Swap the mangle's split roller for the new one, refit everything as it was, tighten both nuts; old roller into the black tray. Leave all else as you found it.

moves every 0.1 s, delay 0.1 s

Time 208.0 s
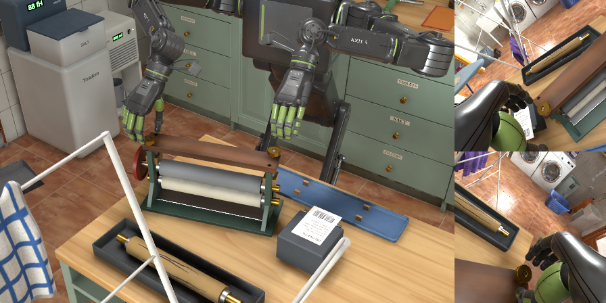C536 R453699538500600500443500418045t515516624i522577625m504576625r487576622l473578610e440639632 L538689537500600499547501588070t515495624i521411625m504411625r488410622l473412609e627654556

R504477531500492500500 L523481525501505500500
R504477538500490500500t500491500 L516486518500503500500
R505476541500489500500l500504499e485491539 L509492511
R505478539500489500500e488492537 L503495505501501500500
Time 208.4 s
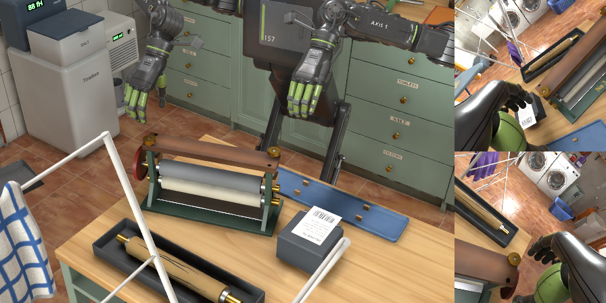C536 R455689552500600499453499412069t515505624i521589625m504589625r487589622l473589609e433635646 L547682546500600499552501585070t515496624i521411625m504411625r488410622l473410609e635653560

R504482534501491499500 L501498502
R504487524501494499500
R503492514501496500500
R501495506
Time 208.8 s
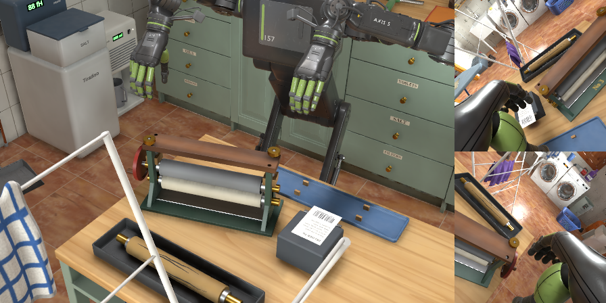C536 R456683564500600500463500407070t515504624i521589625m504589625r487589622l473591609e430634655 L547682547500600500552500585070t515496624i521411625m504411625r488410622l473410609e635653560

hold
R501499501
hold
hold
hold
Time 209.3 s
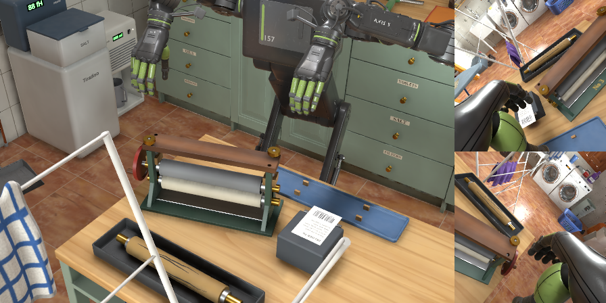C536 R457682565500600500465500406070t515504624i521589625m504589625r487589622l473591609e430634657 L547682546500600500552500585070t515496624i521411625m504411625r488410622l473410609e635653560

R500499501
R499500501 L500499501
hold
hold
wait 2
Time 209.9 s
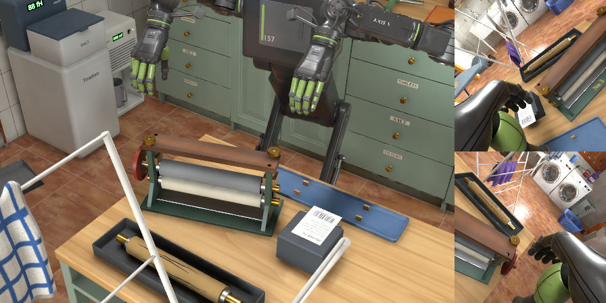C536 R456682565500600500465500406070t515504624i521589625m504589625r487589622l473591609e430634657 L547682546500600500552500585070t515496624i521411625m504411625r488410622l473410609e635653560

hold
hold
L500499501
hold
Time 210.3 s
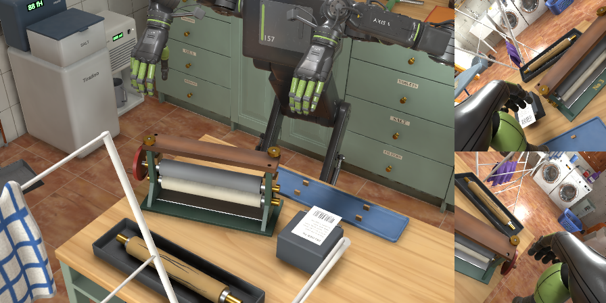C536 R456682565500600500465500406070t515504624i521589625m504589625r487589622l473591609e430634657 L547682546500600500552500585070t515496624i521411625m504411625r488410622l473410609e635653560

hold
